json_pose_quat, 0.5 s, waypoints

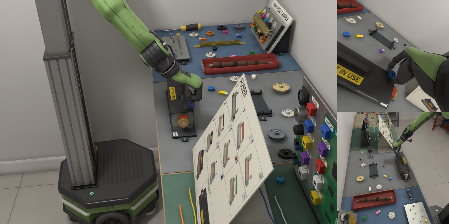R 361 -596 98, 0 1 -100, 100 -5 0, 1, tips 2 33 124, 28 55 125, 7 44 69, -10 41 62. Base. Camera 176 -1815 843, 8 84 -53, 99 -13 -6
{"arm": {"position": [0.361, -0.596, 0.098], "rotation": [0.002, -0.725, -0.689, -0.003], "gripper": 0.001, "thumb": [0.002, 0.033, 0.124], "index": [0.028, 0.055, 0.125], "middle": [0.007, 0.044, 0.069], "ring": [-0.010, 0.041, 0.062]}, "base": [0.000, 0.000, 0.000]}

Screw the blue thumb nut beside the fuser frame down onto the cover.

{"arm": {"position": [0.362, -0.596, 0.098], "gripper": 0.000, "thumb": [0.018, 0.045, 0.120], "index": [0.021, 0.046, 0.121], "ring": [-0.010, 0.041, 0.061]}}
